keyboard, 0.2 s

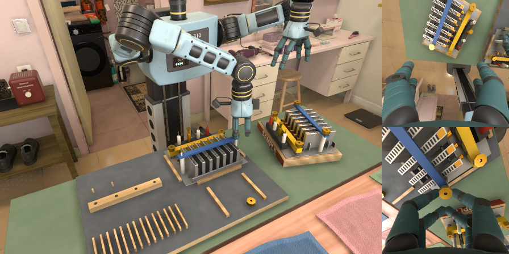R 154 492 689, 8 100 -1, 16 0 99, 17, tips 18 -16 131, 19 18 131, -19 6 127, -19 -6 127. L 343 315 875, 0 100 0, -85 0 -53, 112, tips 19 66 131, 19 -66 131, -19 -66 131, -19 66 131. Base. Camera 607, -2 56 83, 100 3 0

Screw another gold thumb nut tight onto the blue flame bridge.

R> a4 s6 e22 x15
